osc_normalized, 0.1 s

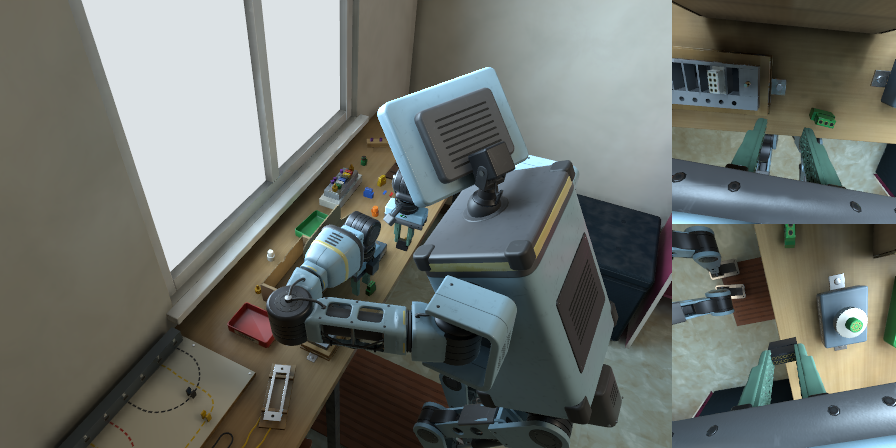R 361 -131 895, 1 0 -100, 100 10 1, 25. L 388 66 867, -1 1 -100, -8 -100 0, 39. Base. Camera -63 894 1941, 40 -63 -67, -85 -53 -1

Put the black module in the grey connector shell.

[0.000, 0.000, 0.000, 0.000, 0.000, 0.000, 1.00, 0.000, 0.000, 0.000, 0.000, 0.000, 0.000, 0.29, 0.013, 0.095, -0.009]
